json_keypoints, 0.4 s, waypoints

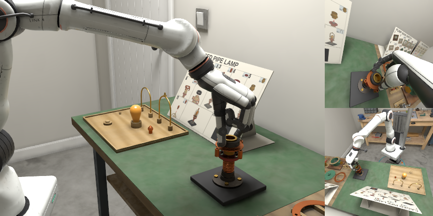R 699 0 154, 0 0 -100, 99 -15 0, 11, tips -5 44 177, 48 90 178, 9 64 99, -14 58 89, -30 57 80. Camera 477 -853 554, 5 94 -35, 100 -6 -1
{"arm": {"points": [699.9, -0.6, 273.5, 684.1, 1.9, 153.6, 714.6, -2.7, 153.5], "thumb": [-5.4, 44.5, 176.8], "index": [48.0, 89.6, 178.2], "middle": [9.2, 63.5, 98.7], "ring": [-14.2, 58.5, 88.7], "little": [-30.4, 57.4, 79.9]}}

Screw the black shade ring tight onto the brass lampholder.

{"arm": {"points": [699.9, -0.7, 273.5, 687.5, 1.3, 153.5, 711.2, -2.3, 153.4], "thumb": [7.7, 48.2, 177.1], "index": [38.5, 85.2, 176.2], "middle": [9.2, 63.5, 98.4], "ring": [-14.3, 58.4, 88.2], "little": [-30.5, 57.5, 79.2]}}
